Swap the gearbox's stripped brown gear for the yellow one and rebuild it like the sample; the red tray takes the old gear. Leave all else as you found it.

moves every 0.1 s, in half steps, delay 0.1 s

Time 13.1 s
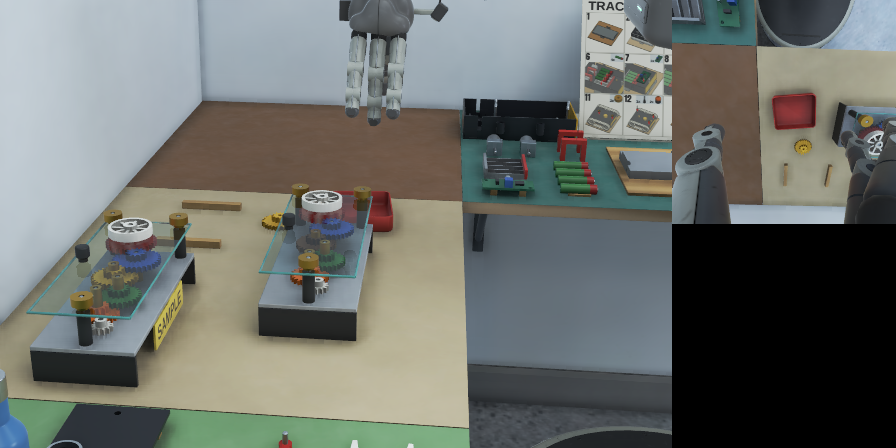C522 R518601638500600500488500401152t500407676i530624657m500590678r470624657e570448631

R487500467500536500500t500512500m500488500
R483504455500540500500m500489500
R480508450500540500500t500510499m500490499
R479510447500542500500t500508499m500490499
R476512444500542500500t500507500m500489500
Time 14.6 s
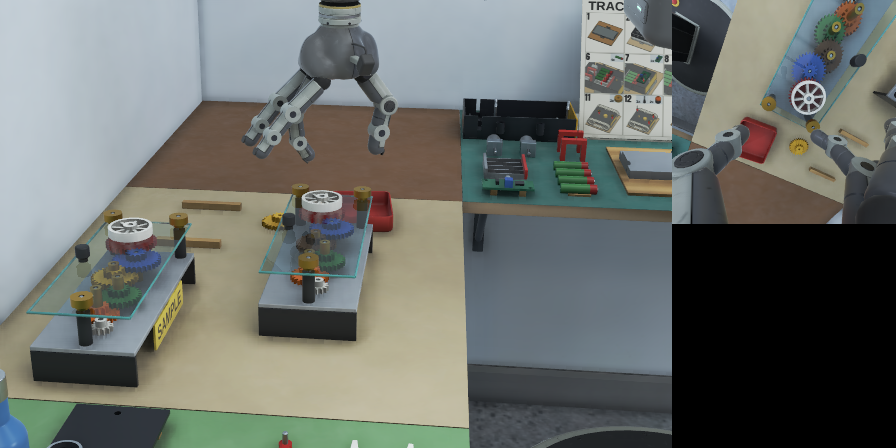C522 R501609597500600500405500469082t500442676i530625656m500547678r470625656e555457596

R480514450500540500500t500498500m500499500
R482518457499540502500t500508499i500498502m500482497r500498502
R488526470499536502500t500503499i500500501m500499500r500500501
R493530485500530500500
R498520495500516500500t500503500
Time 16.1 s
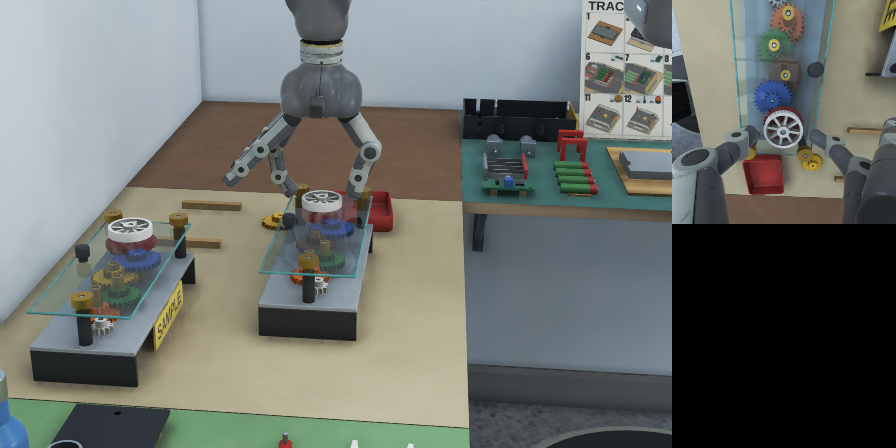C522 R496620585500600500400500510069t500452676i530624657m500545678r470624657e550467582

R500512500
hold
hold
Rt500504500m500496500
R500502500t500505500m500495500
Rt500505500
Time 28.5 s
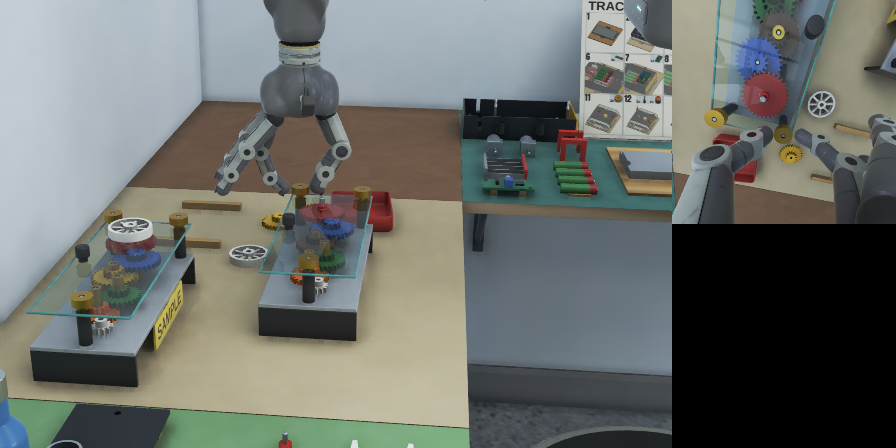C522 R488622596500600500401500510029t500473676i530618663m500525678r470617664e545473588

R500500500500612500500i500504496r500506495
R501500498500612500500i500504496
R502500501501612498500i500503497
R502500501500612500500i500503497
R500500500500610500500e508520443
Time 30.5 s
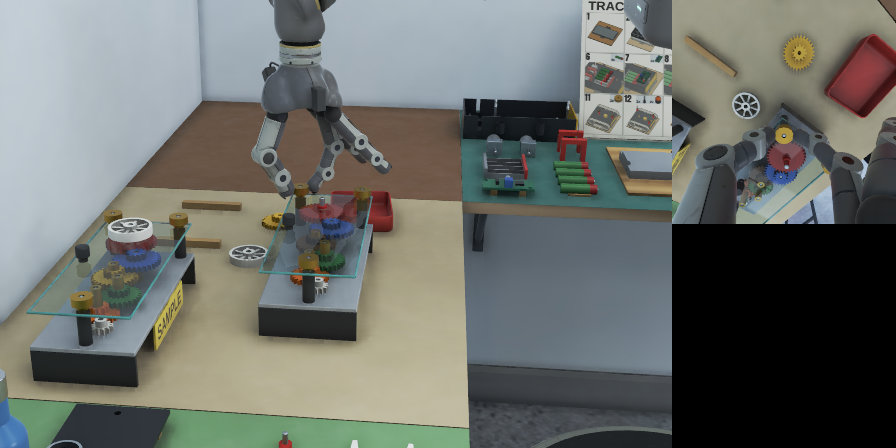C522 R488622596500600500584500555022t500476676i530624658m500522679r470624657e549485559

R499500502500404500500t500508497i500494505m500489496r500494505
R499500502500390500500t500509497i500490508r500491508
R499498502500388500500i500492506r500491507
R499498502500390500500i500494504r500492506
R500498500500390500500i500498502r500492506
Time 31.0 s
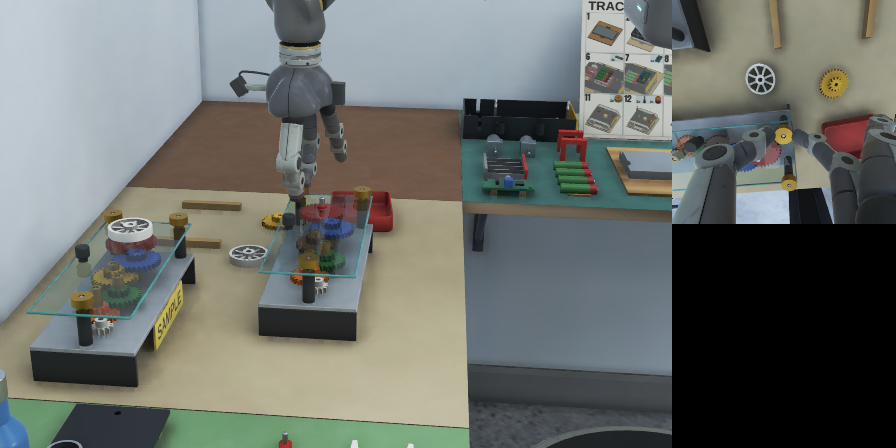C522 R488622597500600500514500599020t500476676i530612668m500520678r470617664e547479569

R500498500500390500500r500492505
R500498500500390500500i500502499r500492505
R500498500500390500500m500489496r500496503
R499500502500390500500i500499501r500494503
R500500500500390500500r500496502
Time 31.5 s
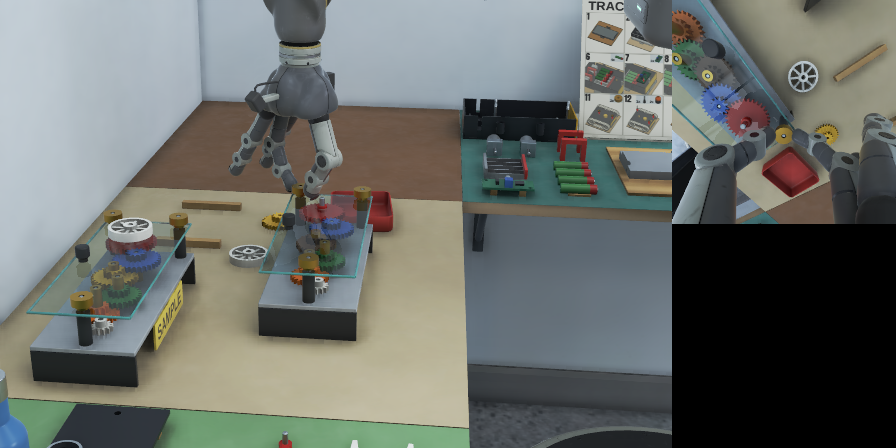C522 R488622597500600500420500560020t500477676i530609670m500520678r470606671e546474582

R500498500500390500500r500501499
R500498500498390499500e497496542
R500500500499392497500
R500500500500392500500
R500498500500390500500
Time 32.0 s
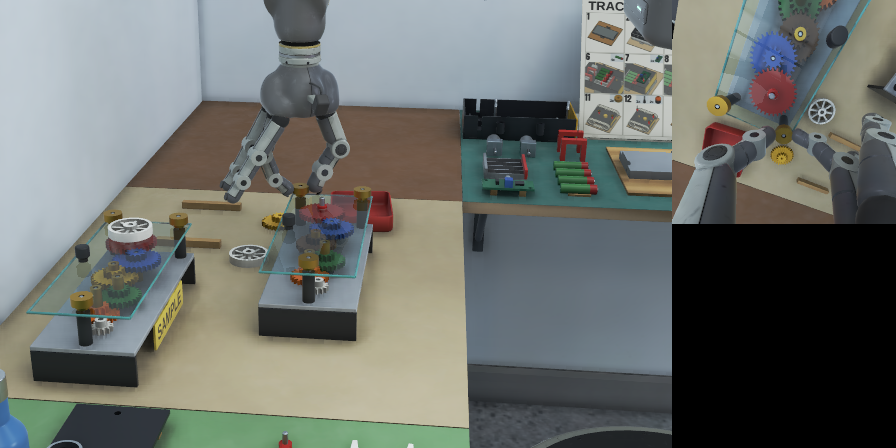C522 R487622596500600500413500450020t500477676i530607671m500520678r470602674e545472597

R500498500500390500500
R500500500500390500500
R502500501500390500500
R515504495501386498500
R511502498500388500500
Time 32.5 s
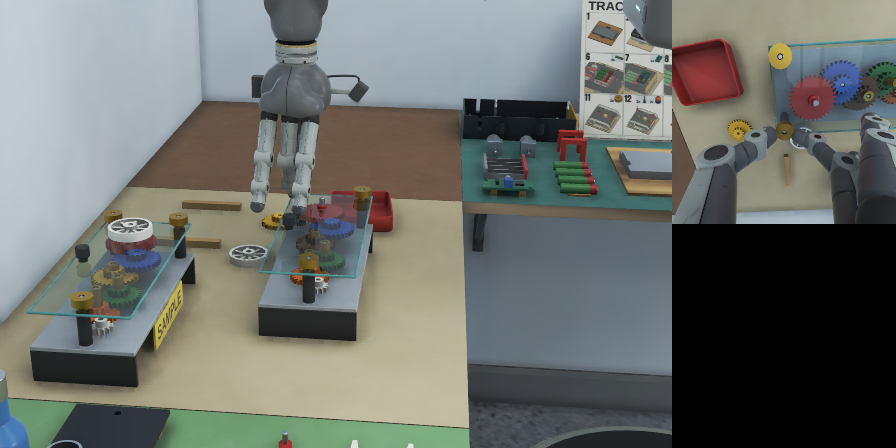C522 R486622597500600500491500400018t500479675i530607671m500520678r470603674e544473607

R511502500501398498500
R509502503501438498500
R509504503501480498500
hold
hold
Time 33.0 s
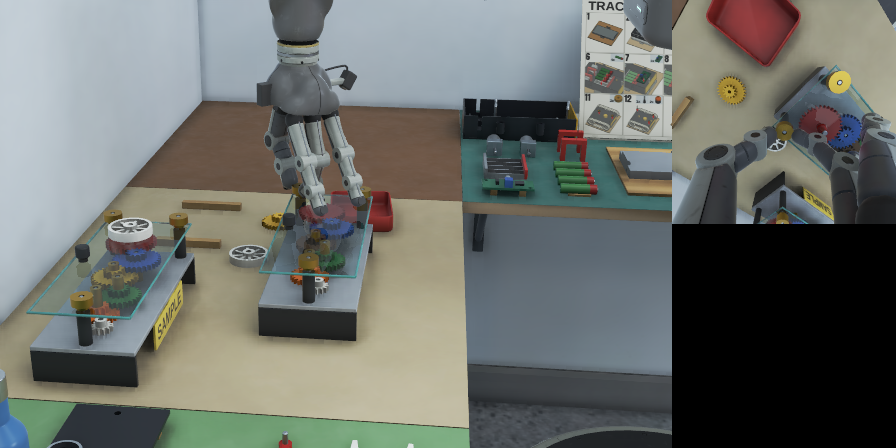C522 R487622596499600500559501419019t500478675i530607671m500520678r470602674e545474615

R502500501500500500500
hold
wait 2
R500500500500500500500
hold
hold
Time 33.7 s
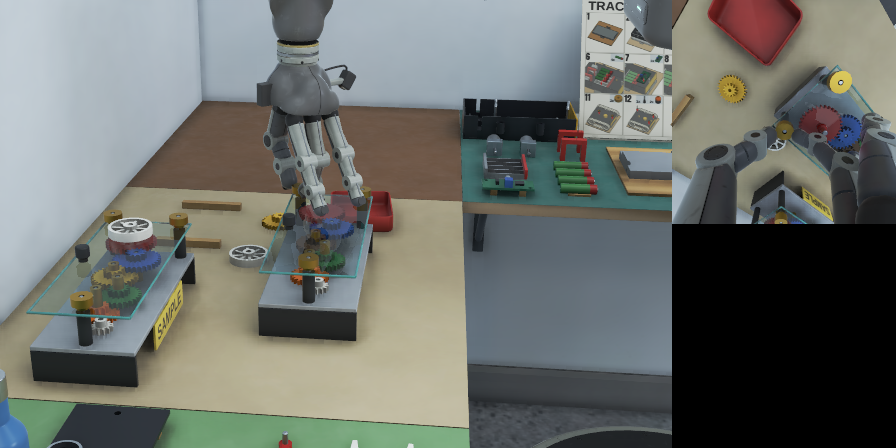C522 R486621596499600500560501420019t500479675i530607671m500520678r470602674e545474615

hold
R502500501500502500500
R505502504501506498500t500503499m500495498r500503498
R509504505499518497500t500499500m500501500r500501500
R509504505499556497500t500498500m500502500
R507502505499592497500t500497500m500503500
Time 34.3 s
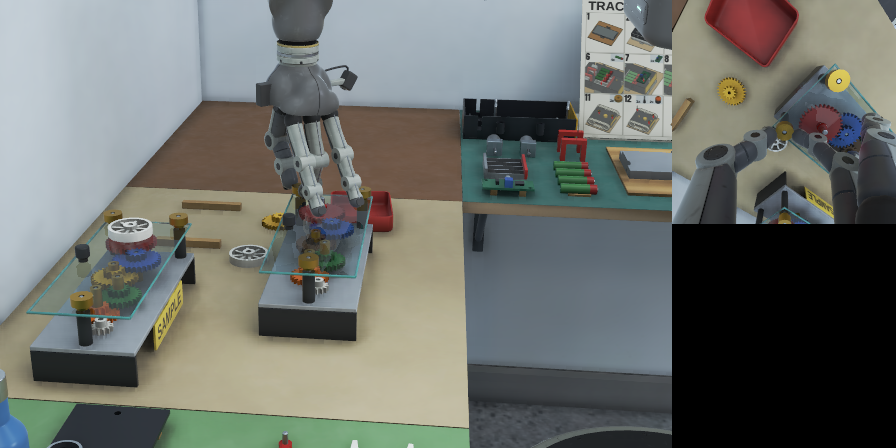C522 R487622596499600500555500416020t500478675i530607671m500521678r470602674e544474614

R503500499500608500500
R499500497500610500500t500498500i500502499r500502499
R500500500500608500500i500503498r500503498
R499498502500608500500r500503498
R497498497500608500500i500507496
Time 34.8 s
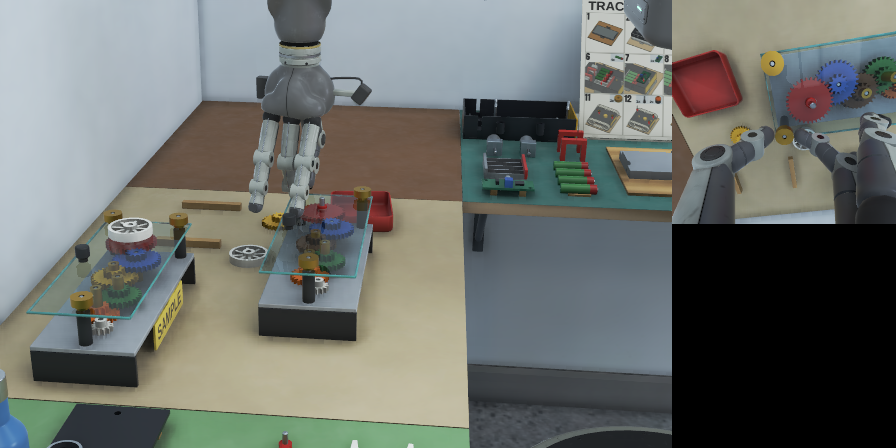C522 R488622597500600500461500408027t500474675i530604673m500524678r470605672e544473605

R500500500500608500500i500507495r500508495
R500500500500608500500t500499500i500507495r500514490
R500500500500608500500i500508493
R500500500500608500500r500510493
R502500501500608500500r500506496
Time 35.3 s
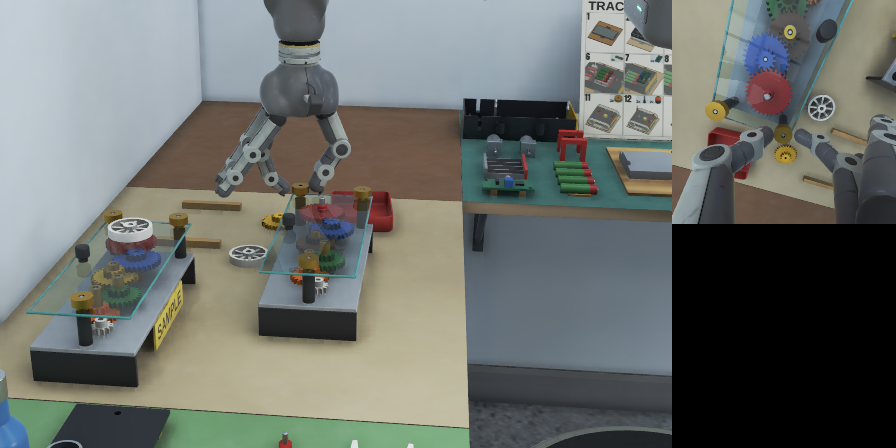C522 R487622597500600500401500488027t500474676i530616665m500524678r470610669e545472593

R502500501500608500500i500505496r500506496e503510446
R500500500500608500500i500505496r500506495
R500500500500608500500r500507494
R502500501500608500500i500505496m500501500r500505496
R500500500500606500500i500505496r500505496
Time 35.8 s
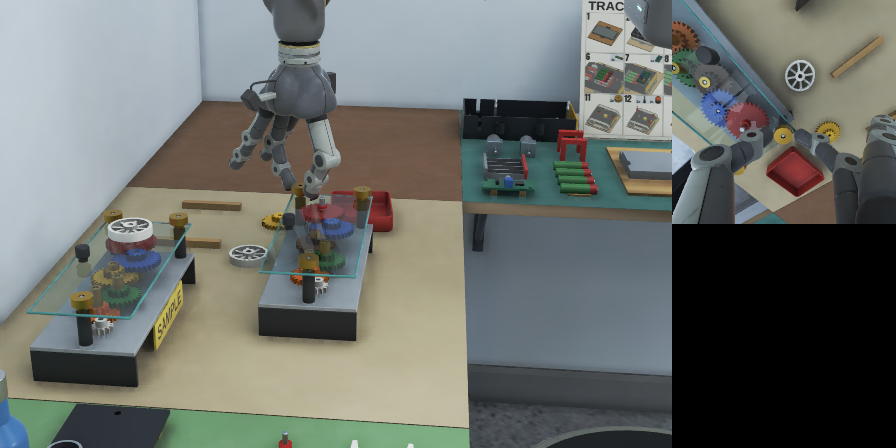C522 R488622597500600500449500586028t500473676i530615665m500524678r470618663e546476576

R500500500500606500500i500505496r500505496
R500500500500608500500i500505496r500504496
R500500500500608500500i500505495
R503502499500608500500r500503497
R500500500500608500500t500499500i500504496r500505496
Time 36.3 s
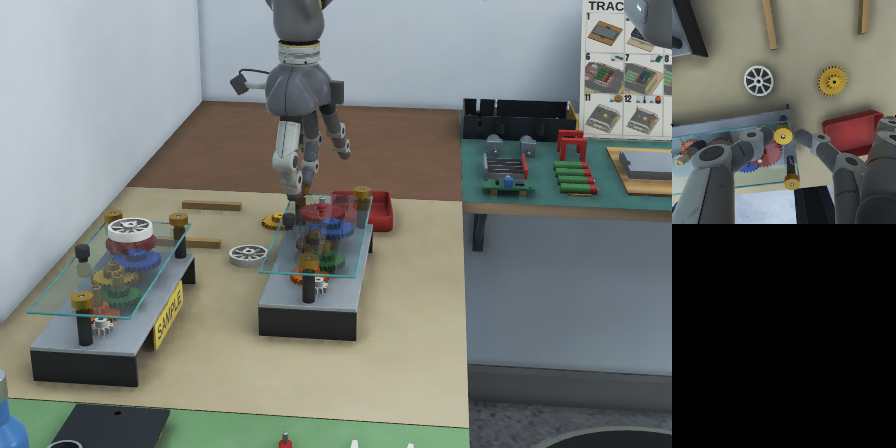C522 R488622597500600500540500592029t500473676i530621660m500525678r470621660e548481566

R500500500500608500500
R500500500502600501500
R500500500502560501500r500501499
R500500500500518500500
Ri500505496
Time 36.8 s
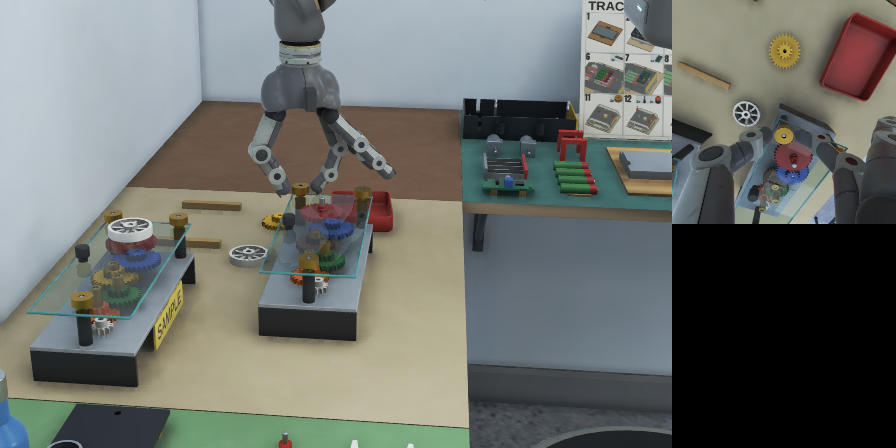C522 R488622597500600500597500526029t500473676i530621660m500525678r470625657e550488555

hold
Rt500504500i500503497m500496500
R500500500500498500500i500501499
R502500501500494500500t500504500m500496500
R502500501500480500500t500504500m500496500
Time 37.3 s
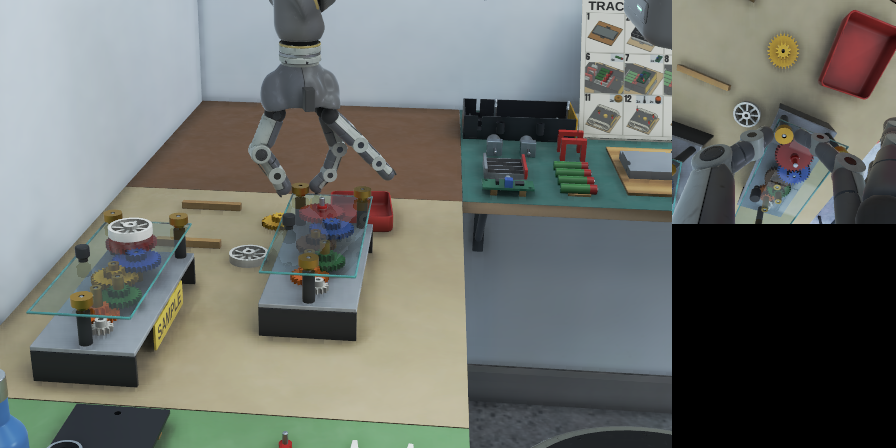C522 R488622597500600500597500526025t500475676i530624657m500523678r470625657e550488555

R500500500500462500500t500499500m500495500
R499500502500432500500t500501500m500499500
R499500502500404500500t500504499i500498502m500495498r500497502
R499500502500392500500t500508497i500494505m500491496r500494505
R500498500500390500500t500509497i500493506m500489496r500493506
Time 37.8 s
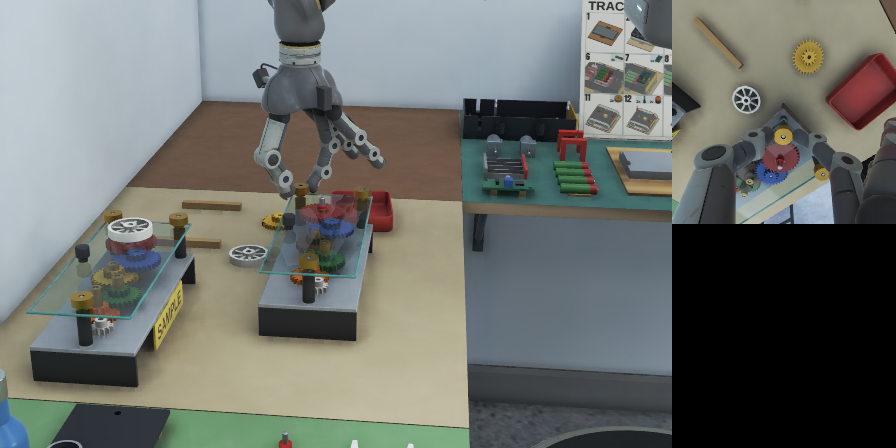C522 R488622597500600500571500571022t500475676i530625657m500521678r470624657e548484561

R500498500500388500500i500492506r500492506e495476543
R500498500500388500500i500492506r500492506
R500498500500390500500i500492506r500492506
R499498502500390500500i500492505r500492505
R499498502500390500500i500492505r500492505
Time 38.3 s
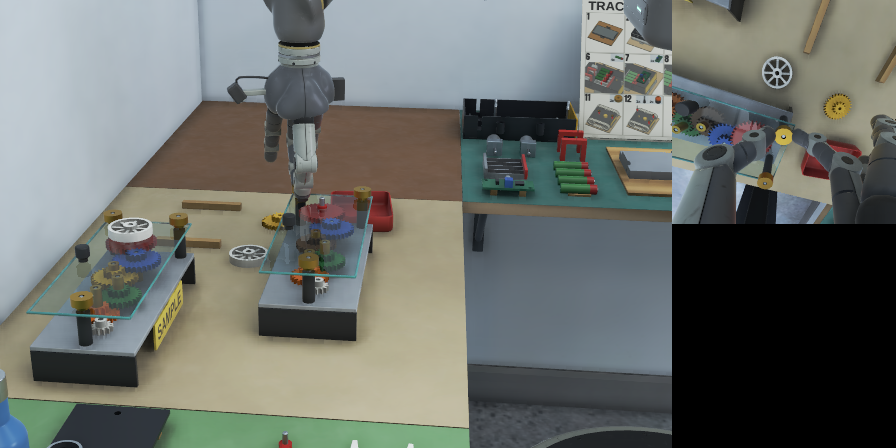C522 R487622597500600500461500592020t500477676i530612667m500520678r470612667e546476577

R499498502500392500500i500492505r500492505
R499498502500392500500i500492505r500492505
R499498502498390499500i500492505r500492505
R499498502500390500500
R499498502500390500500
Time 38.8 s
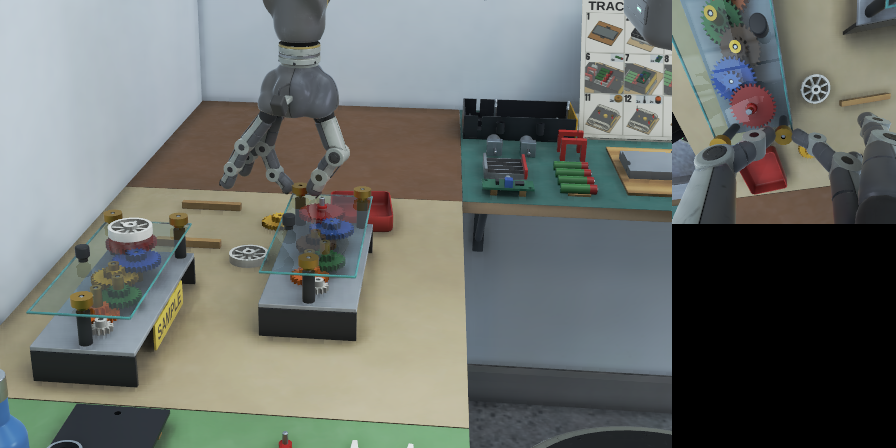C522 R487622596500600500402500521020t500476676i530602673m500520678r470601674e545473588

R499498502500392500500
R499498502500392500500
R499498502500390500500
R499500502500390500500
R499500502500390500500
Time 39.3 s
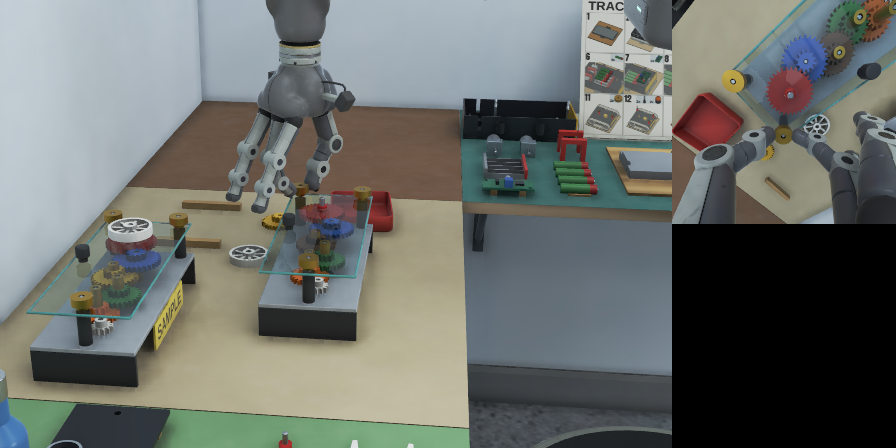C522 R487622596500600500434500425020t500477676i530599675m500520678r470598675e545472601

R499498502500390500500e499504536
R499498502500390500500
R500500500502398501500
R500500500500438500500
R499498502500480500500
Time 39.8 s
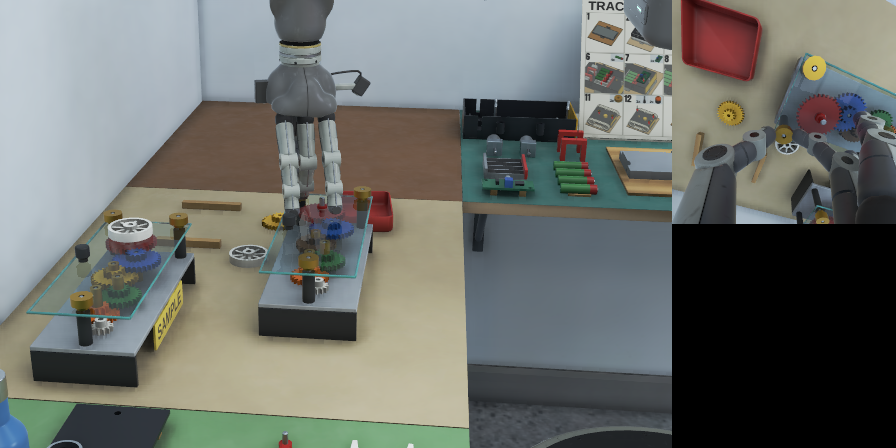C522 R488622596499600500532500405020t500477675i530599675m500520678r470598675e545473612

hold
R500500500
Rt500505498m500491497
R500500500501506498500t500502499m500497499
R500500500501518498500t500499500m500501500
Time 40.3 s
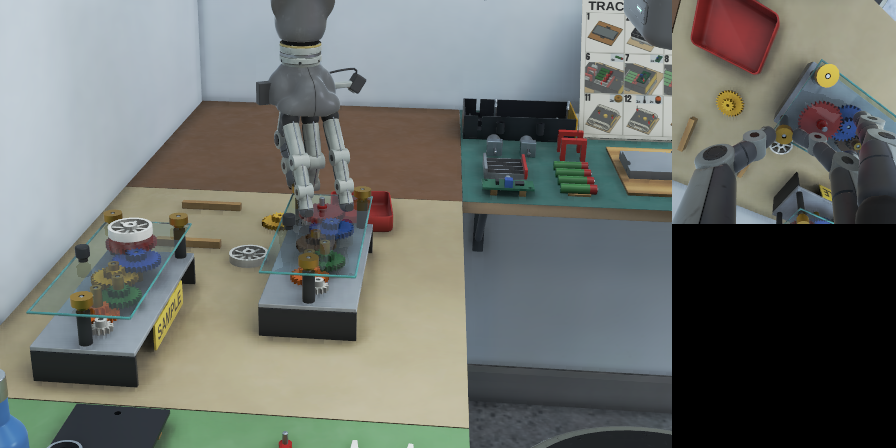C522 R488622596500600500541500409020t500477675i530599675m500521678r470598675e545474613

R500500500500556500500t500498500m500502500
R500500500500596500500t500497500m500503500
R500500500500612500500
R500500500500614500500
R502500501500614500500i500510494r500510494
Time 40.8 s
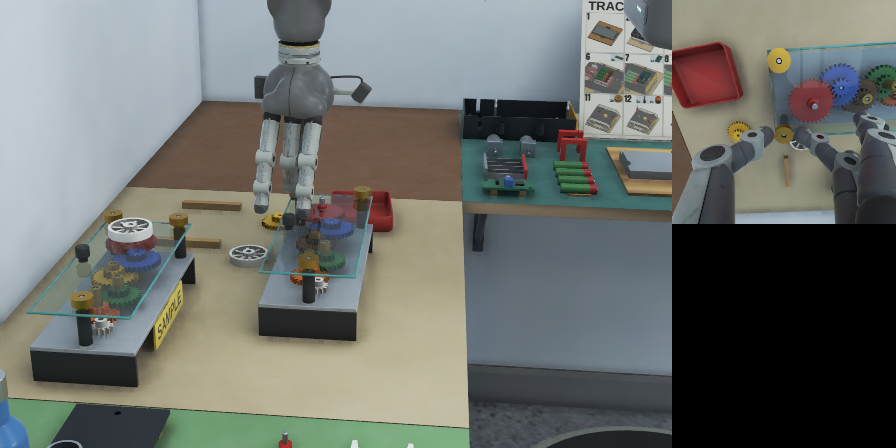C522 R487622596500600500469500405027t500474676i530599675m500524678r470598675e544473606

R502500501500612500500i500515491r500515491
R500500500500612500500t500499500i500515490r500520487
R500500500500612500500i500514490r500515489
R500500500498612499500i500512491r500511491
R502500501498612499500i500510492r500507494
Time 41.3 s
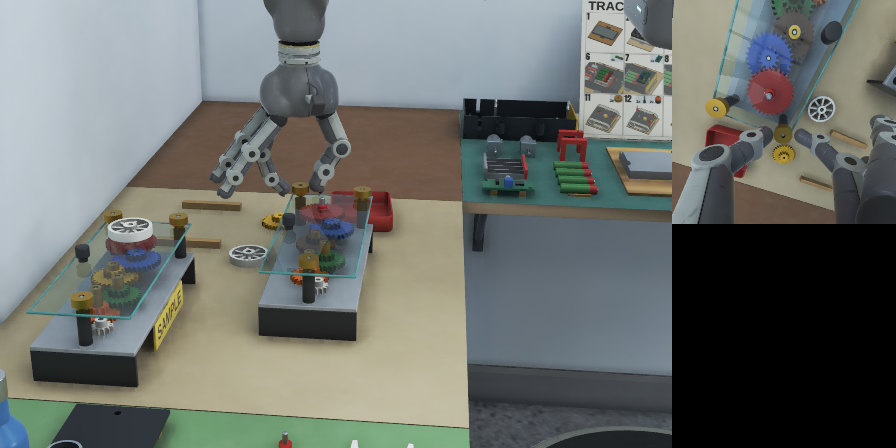C522 R487622597500600500401500484028t500473676i530616664m500525678r470618663e545472594

R502500501500612500500
R500500500500612500500i500503497r500503497
R500500500500612500500e505514442
R500500500500612500500
R501500498500612500500
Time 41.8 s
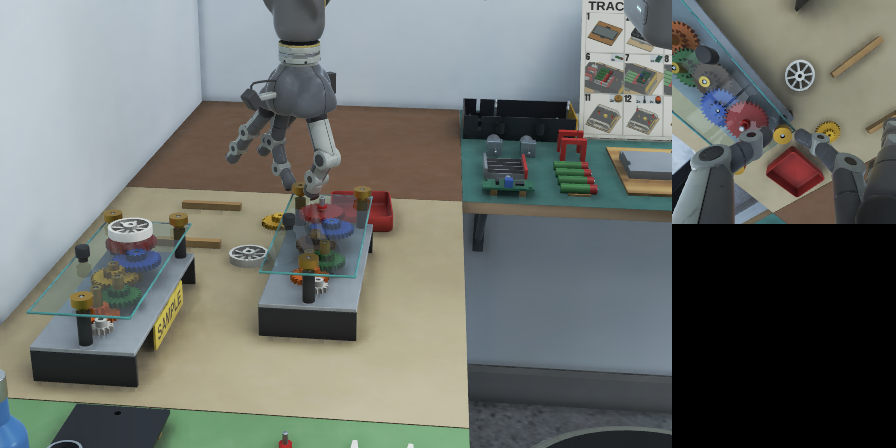C522 R487622597500600500450500587028t500473676i530624657m500525678r470624657e546476577

R502500501500610500500
R501500503500612500500
R500500500500612500500
R501500498501612498500
R501500498501612498500
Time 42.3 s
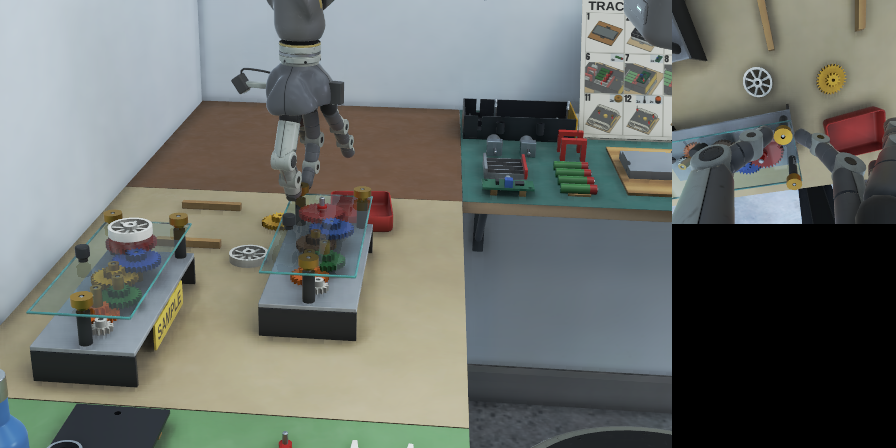C522 R488622597500600500554500584028t500473676i530624657m500525678r470624657e548482564

R500500500500612500500
R500500500502604501500
R500500500502564501500
R500502500500520500500
hold
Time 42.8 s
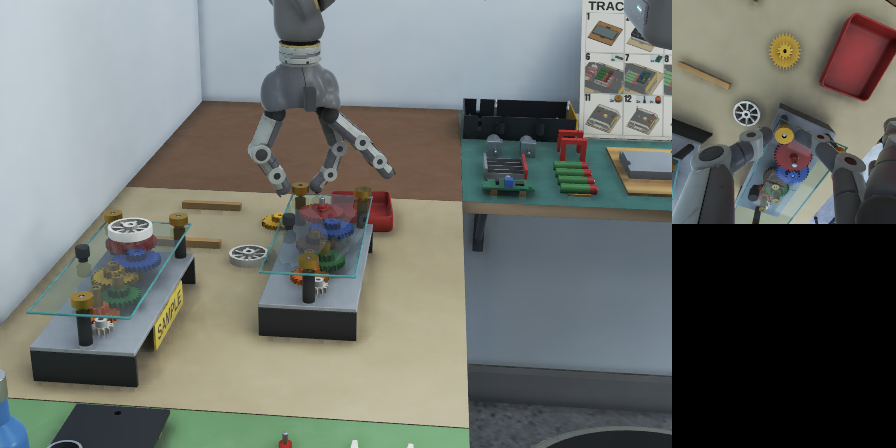C522 R487622596500600500596500527028t500473676i530624657m500525678r470624657e550488555

R501500503
hold
hold
R500500500500498500500t500504500m500495500
R500500500500492500500
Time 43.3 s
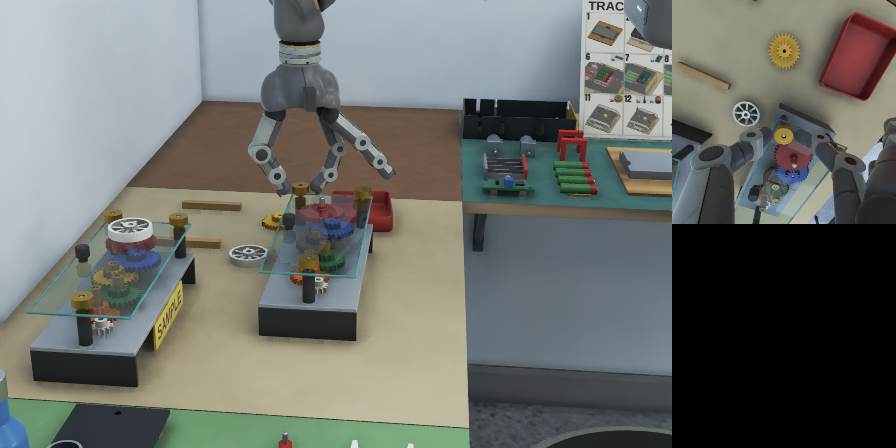C522 R488622597500600500596500528028t500473676i530624657m500525678r470624657e550488555

R500500500500480500500t500504500m500495500
R500500500500464500500t500504500m500499500
R500500500500432500500t500502499i500499501m500496498r500500501
R499498502500402500500t500504499i500495504m500491497r500497503
R500498500500392500500t500507497i500493506m500486495r500493506
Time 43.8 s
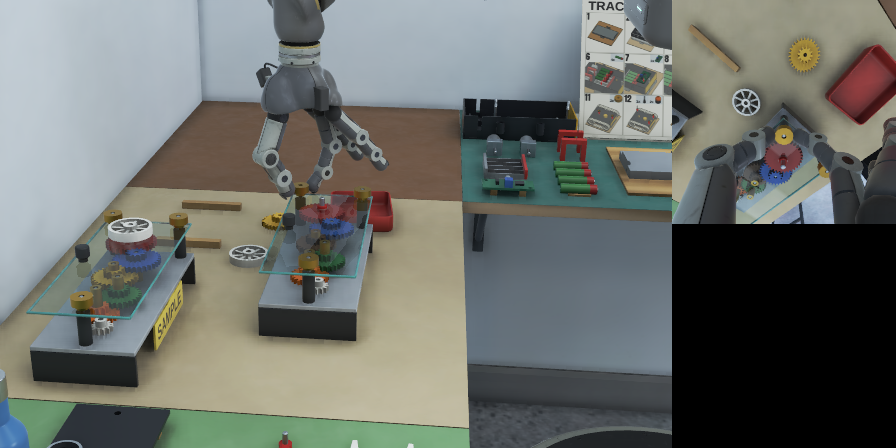C522 R488622597500600500569500573022t500476676i530623658m500521678r470624657e549484561

R500498500500390500500i500492506m500487496r500493506
R500498500500390500500i500492506r500492506
R500498500500390500500t500507498i500492506r500492506
R500498500500390500500i500492505r500492506
R500498500498390499500i500492505r500492505
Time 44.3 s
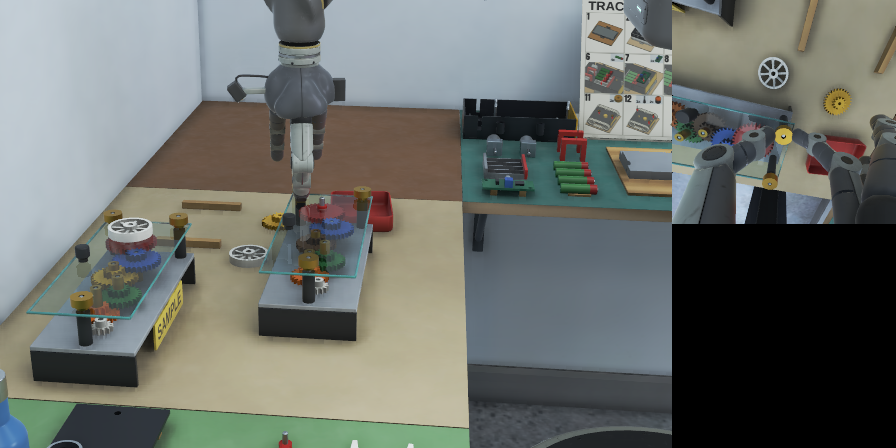C522 R488622597500600501480499598020t500476675i530613666m500520678r470614665e547478572

R500498500498390499500i500492505r500492505
R500498500500390500500i500492505r500492505
R500498500500390500500i500492505r500492505e497488542
R500500500500390500500i500491504r500492505
R500500500500390500500
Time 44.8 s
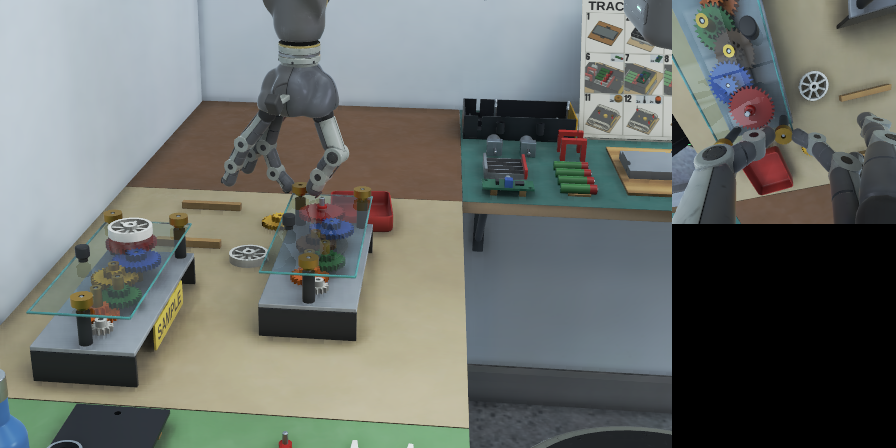C522 R487622596500600500404500529021t500476676i530601673m500520678r470602673e545473585

R500498500500390500500i500495502
R500498500500390500500
R500500500500392500500
R500500500501392498500
R502498501501390498500
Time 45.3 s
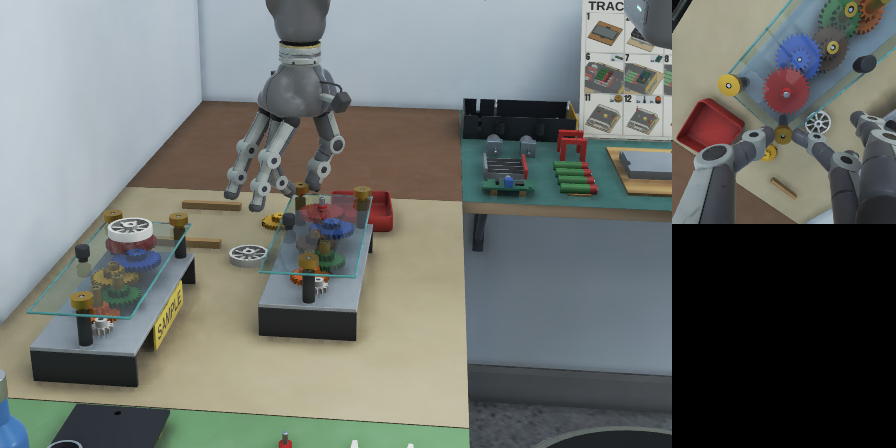C522 R487622596499600500428500431020t500476676i530595676m500520678r470598676e545472598

R502500501500390500500
R501500503500390500500
R499498502500390500500
R500500500500398500500
R500500500500438500500
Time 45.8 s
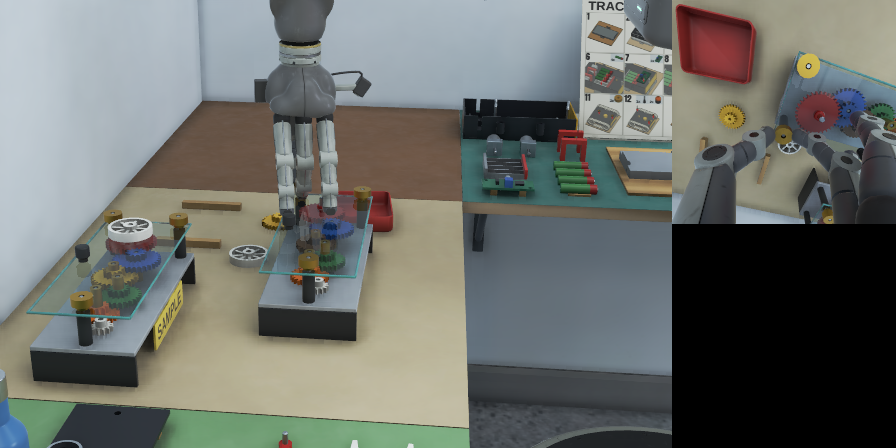C522 R488622596500600500526500403020t500476676i530595676m500520678r470598676e545473611

R500498500500480500500
hold
hold
R499500502500506500500t500506498m500491497
R499500502500516500500t500502499m500497499
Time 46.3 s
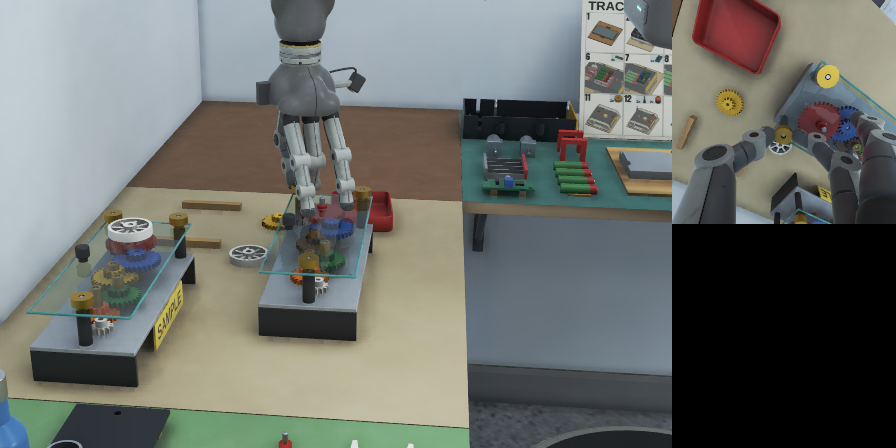C522 R488622596500600500542500409020t500476676i530595676m500520678r470598676e545474614

R500500500500554500500t500499500m500501500e499494474
R500500500500594500500t500497500m500502500
R498498499500610500500t500496500m500503500
R500498500500614500500
R500500500500614500500i500506497m500503500r500505497
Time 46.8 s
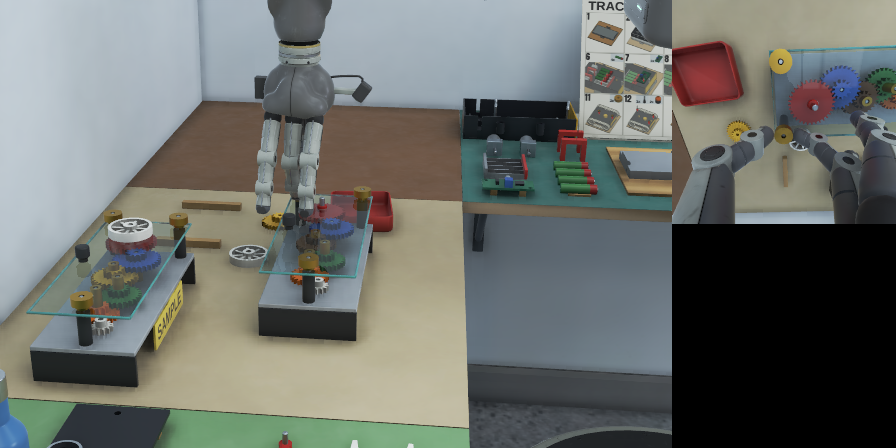C522 R487622596500600500460500408027t500473676i530595676m500524678r470598676e544472604

R500500500500614500500t500500501i500517491r500514491
R500500500500612500500t500501500i500520489m500501500r500520487
R500500500500612500500i500519488r500519487e504502450
R502500501498612499500i500514490r500514490
R500500500500612500500t500500499i500510492r500508493
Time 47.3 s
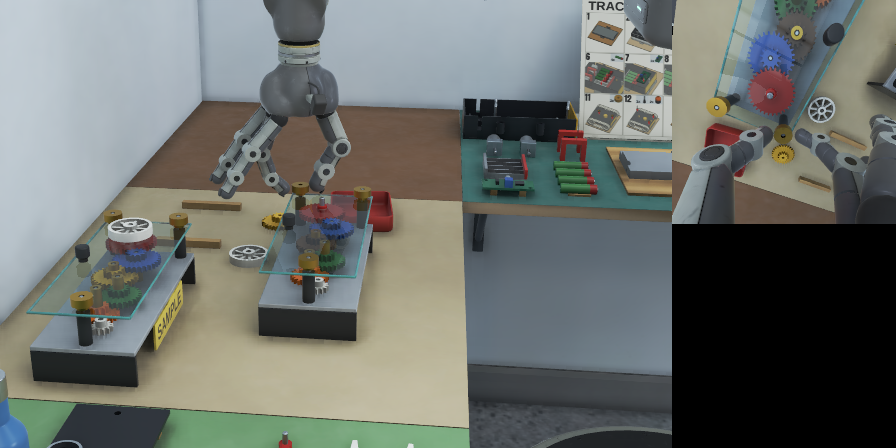C522 R487622597500600500402500483029t500473676i530616664m500525678r470618663e545472594

R500500500500612500500t500499500
R502500501500612500500t500499500i500503497r500503497
R502500501500612500500i500502498
R500500500500612500500
R500500500500614500500
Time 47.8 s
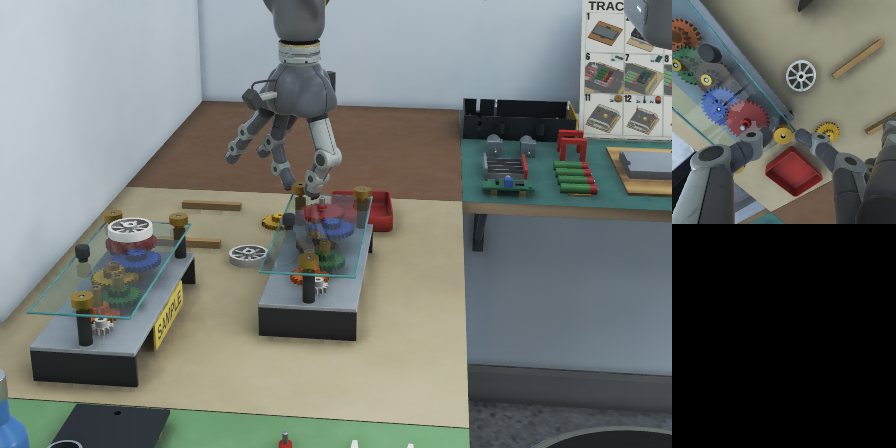C522 R487622597500600500439500579029t500473676i530624657m500525678r470621660e546474581

R500500500500612500500r500504496e507522441
R502500501500612500500r500504496
R501500498500612500500
R500500500500612500500
R500502500502610501500
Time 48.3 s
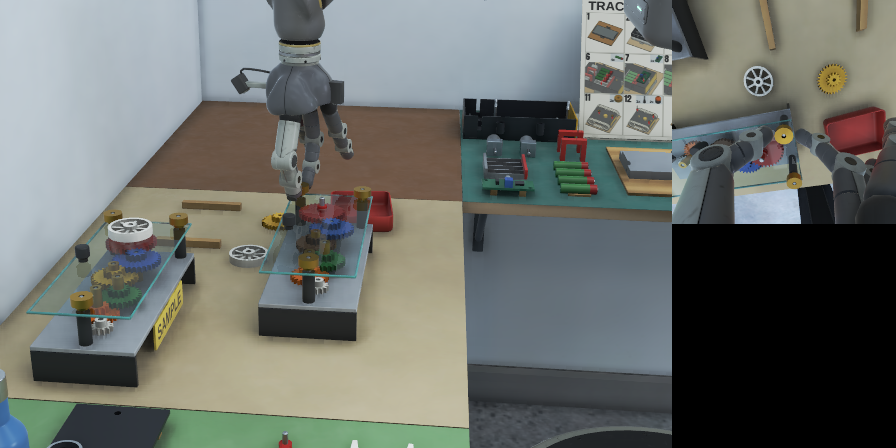C522 R488622597500600499543501590029t500473676i530624657m500525678r470622660e548480566

R502502501503612499500
R500500500500604500500
R500500500500564500500
R501500503500522500500
R500500500
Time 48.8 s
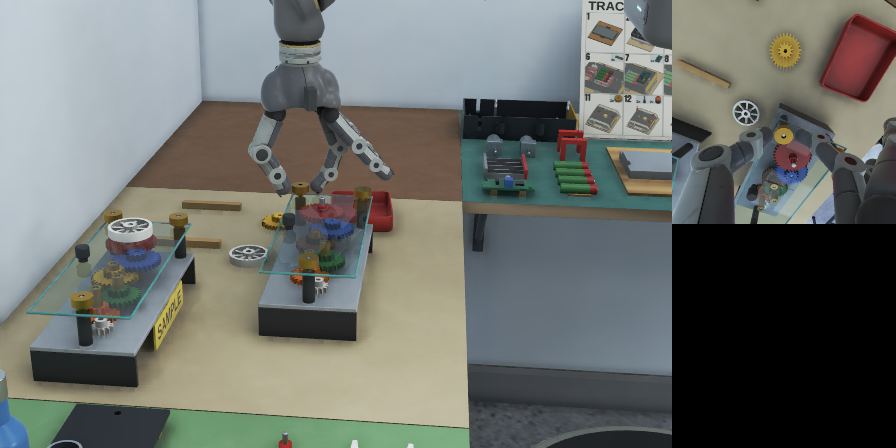C522 R488622596500600500596500528029t500473676i530624657m500525678r470622660e550488555

hold
Rt500504500m500495499r500503497
R500500500500496500500m500494499
R500500500500492500500t500504500m500494500
R499500502500480500500t500504500m500499500
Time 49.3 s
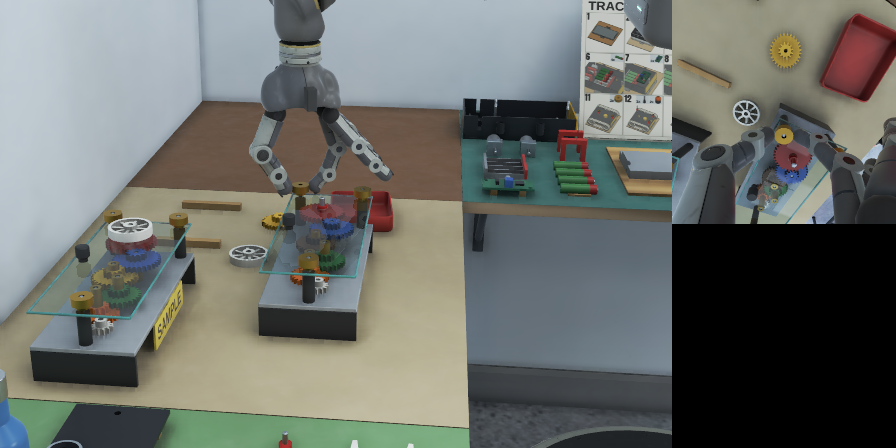C522 R488622596500600500595500531023t500475676i530624657m500522678r470621660e550488555

R499500502500462500500t500501500m500498499r500503497
R500500500500432500500t500504499i500497503m500493497r500501499
R499498502500404500500t500506498i500493506m500488496r500497502
R500498500500392500500t500507497m500488496r500494505
R500498500500390500500t500508497i500492506m500488496r500493505
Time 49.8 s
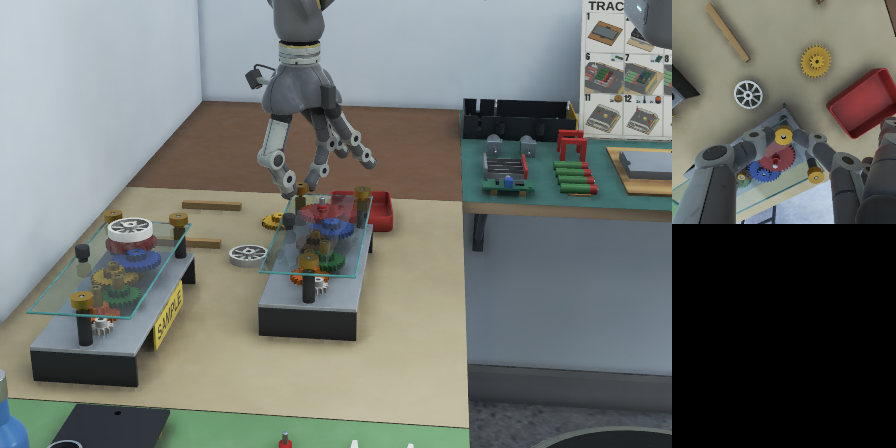C522 R488622597500600500560500580021t500476676i530621660m500520677r470617664e549484561

R500498500500388500500i500492506r500495504
R500498500500388500500i500492506r500496503
R499498502500390500500i500492505r500494504
R499498502500392500500i500492505r500497502
R500498500500390500500i500492505
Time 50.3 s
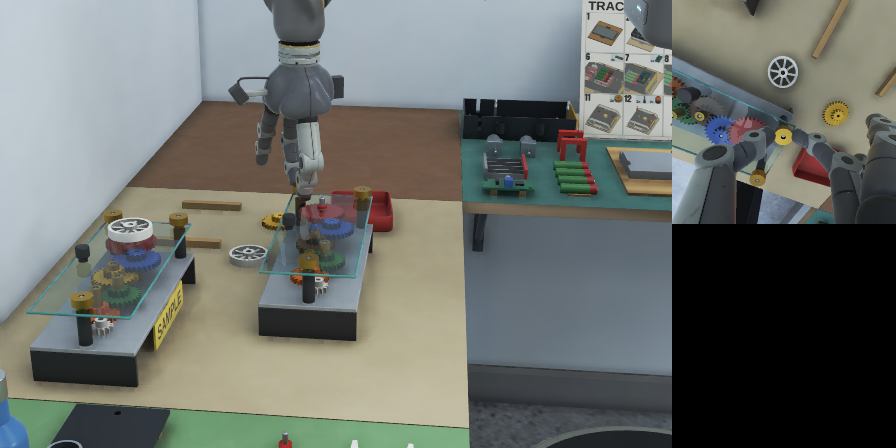C522 R487622597500600500458499591020t500476676i530609669m500520677r470608670e547476575

R500498500498390499500i500492505r500499501
R499498502498390499500i500492504r500498501
R499498502500390500500
R500498500500390500500
R500498500500390500500i500496502m500490497r500498501
